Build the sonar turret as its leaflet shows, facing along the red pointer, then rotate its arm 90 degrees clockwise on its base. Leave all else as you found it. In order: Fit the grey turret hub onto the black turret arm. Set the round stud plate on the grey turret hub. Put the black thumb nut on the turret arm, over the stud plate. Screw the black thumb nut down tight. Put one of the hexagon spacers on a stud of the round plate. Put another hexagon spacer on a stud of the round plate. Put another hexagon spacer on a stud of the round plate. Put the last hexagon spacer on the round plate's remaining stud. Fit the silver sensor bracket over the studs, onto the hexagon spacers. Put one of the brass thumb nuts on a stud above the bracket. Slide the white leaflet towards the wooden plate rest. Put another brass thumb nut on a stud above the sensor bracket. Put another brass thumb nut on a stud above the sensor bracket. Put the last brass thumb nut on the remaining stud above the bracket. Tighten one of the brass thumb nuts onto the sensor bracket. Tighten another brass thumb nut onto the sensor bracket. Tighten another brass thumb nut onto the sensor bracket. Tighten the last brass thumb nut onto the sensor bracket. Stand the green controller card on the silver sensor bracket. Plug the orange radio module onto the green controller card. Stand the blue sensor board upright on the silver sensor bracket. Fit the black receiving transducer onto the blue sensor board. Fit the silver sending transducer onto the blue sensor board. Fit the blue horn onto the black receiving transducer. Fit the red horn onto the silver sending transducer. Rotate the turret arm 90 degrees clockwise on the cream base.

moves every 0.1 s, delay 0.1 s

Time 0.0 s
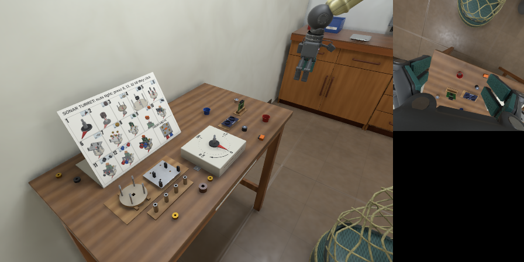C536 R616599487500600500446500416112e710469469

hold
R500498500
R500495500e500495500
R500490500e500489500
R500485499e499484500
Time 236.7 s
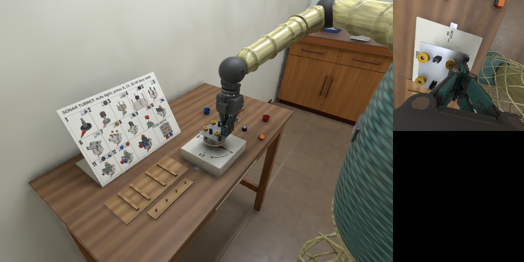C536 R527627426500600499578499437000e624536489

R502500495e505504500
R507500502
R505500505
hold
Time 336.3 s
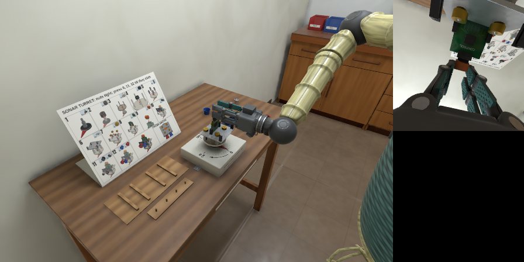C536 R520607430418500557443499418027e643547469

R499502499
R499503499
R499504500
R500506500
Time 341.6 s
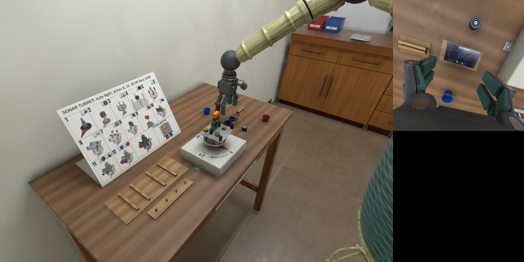C536 R536642492500600499438499421106e630513467

hold
hold
R500502500
R500508500
R499516500501500500500
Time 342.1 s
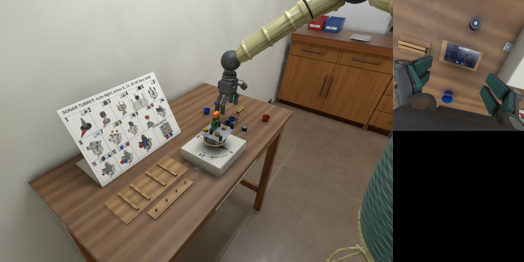C536 R536642492500600500438499422108e629514467

R499524500
R499527499
R500524499
R500519499
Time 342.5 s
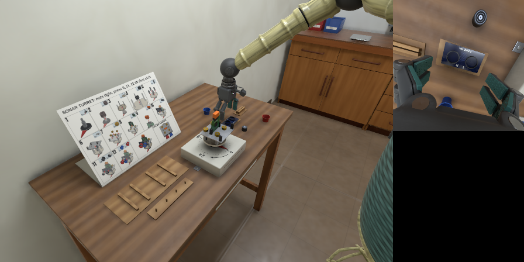C536 R536652492500600500438500421108e626521467

R500514500
R499511499
hold
hold
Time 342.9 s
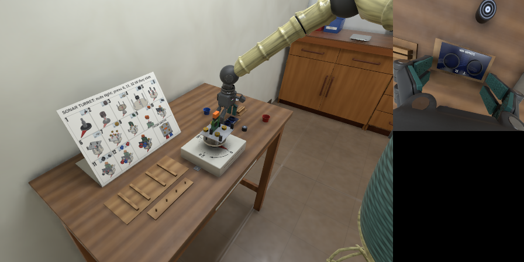C536 R536659492500600500438500421108e625524467

hold
hold
R500500500500500500460
R500500500500500500460
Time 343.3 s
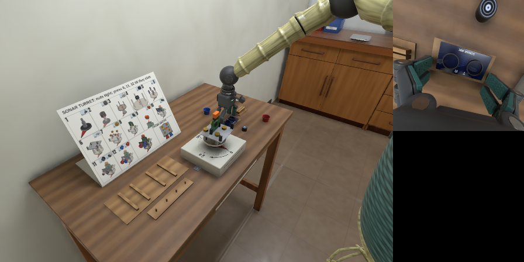C536 R536658492500600500438500422108e625524467

R500500500500500500460
R500499499500500500460
R500499499500500500490
R500500500500500500490
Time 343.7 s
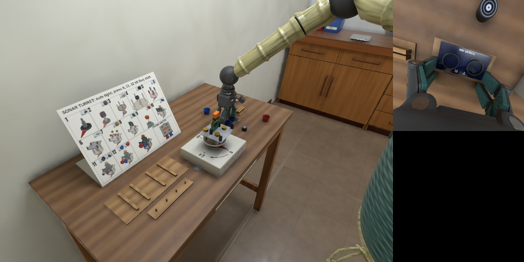C536 R536658492500600500438500421090e625524467

R500496500500500499490
R500486499e502487499
R500472499e505477499
R500457498500500501500
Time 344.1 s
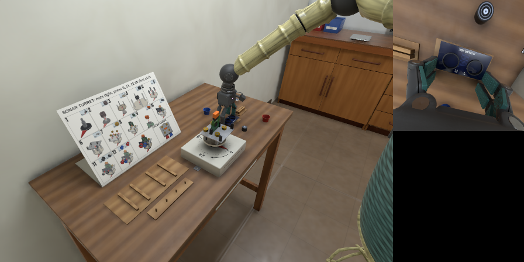C536 R536652492500600500438500422090e626519467

R499446497501500501500
R499438496501499502500
R498435492502499503500e522456495
R498434487504500506500e525453493
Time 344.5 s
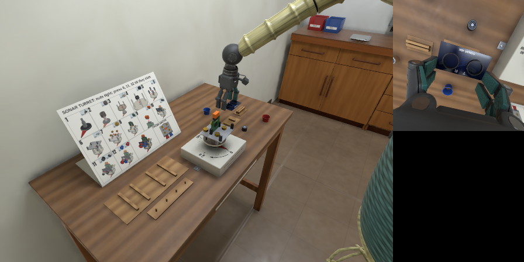C536 R535627490496600503439500421090e635502466

R497437480508500510500e529450490
R496445469513499516500
R495459463515499519500
R496478466512499518500e510462485
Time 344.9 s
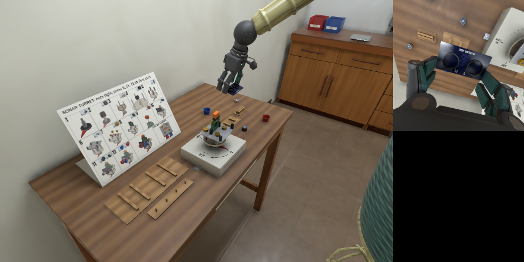C536 R534606481478596518439501421090e644485462

R497493473510499514500e504478490
R497499476509499513500e507495498
R497499476509499513500e515513507
R498498473510499514500
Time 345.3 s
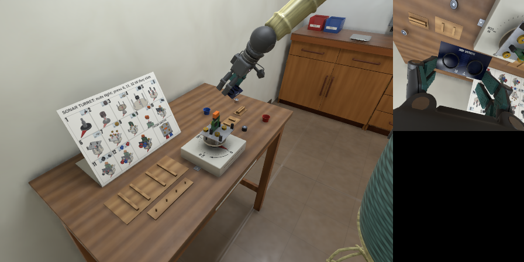C536 R532602469458585532440501420090e647475458

R497498471511499516500
R496497471512499517500
R496497470513499519500
R495496464515499522500e512563516
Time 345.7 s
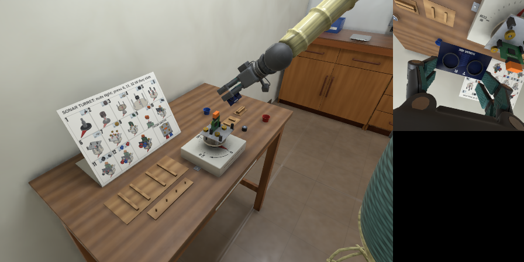C536 R531601454438564545441500419090e658496466

R495496459517499524500e500568514
R495496456518499525500e486570510
R494497454519499526500
R494504457518499525500
